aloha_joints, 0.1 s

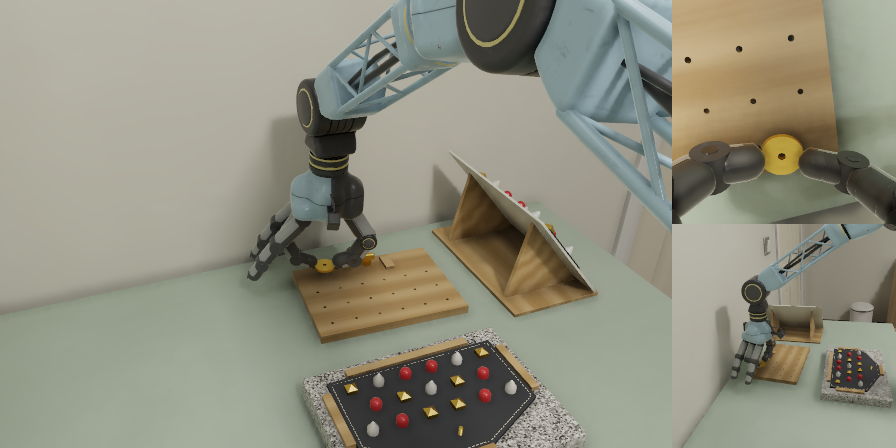R joints 19 71 10 53 -9 55 -69, 934 -206 37, 3 4 -100, 52 85 5, 23, tips 0 -26 158, 30 112 167, 0 21 160, -30 111 167. Torso joints 595. Camera 204 274 640, 71 -49 -52, -57 -82 0
[0.324, 1.244, 0.181, 0.932, -0.151, 0.953, -1.203, 0.15, 0.000, -0.026, 0.158, 0.030, 0.112, 0.167, 0.000, 0.021, 0.160, -0.030, 0.111, 0.167, 0.595]

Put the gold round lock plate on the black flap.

[0.351, 1.141, 0.204, 1.081, -0.166, 0.924, -1.275, 0.06, 0.000, -0.023, 0.157, 0.030, 0.111, 0.168, 0.000, 0.016, 0.159, -0.030, 0.111, 0.167, 0.595]
